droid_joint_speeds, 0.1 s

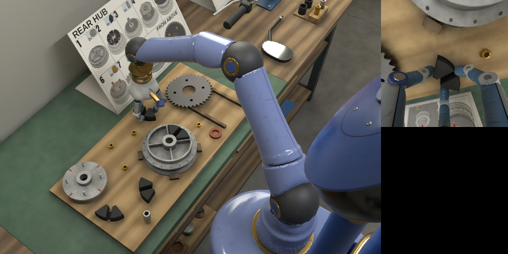R joints 27 47 33 78 -26 62 -38, 607 -68 41, 0 0 -100, 68 73 0, 40, tips 0 -28 147, 24 14 147, -25 14 147. Torso joints 467. Camera -63 538 1157, 37 -46 -80, -77 -63 0

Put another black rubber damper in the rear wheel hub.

[0.02, -0.11, 0.03, -0.04, 0.06, 0.13, -0.03, 0.82, 0.000, -0.014, 0.005, 0.012, 0.005, 0.003, -0.005, 0.013, -0.002, 0.001]
